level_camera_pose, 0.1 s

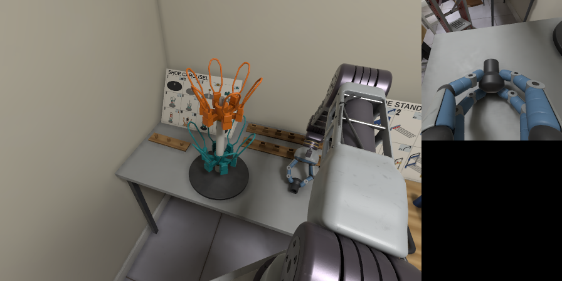R 361 709 485, -35 69 -63, -87 0 49, 25, tips 20 -20 145, 18 21 145, -18 18 145, -18 -19 145. Base. Head -19 44. Camera 698, 0 69 72, 100 0 0
R590677371465569437413500549025t500500500i500500500m500500500r500500500 B500500500 E500500

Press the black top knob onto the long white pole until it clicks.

R590677371465569437413500549010t498526488i500461479m500464480r500537479
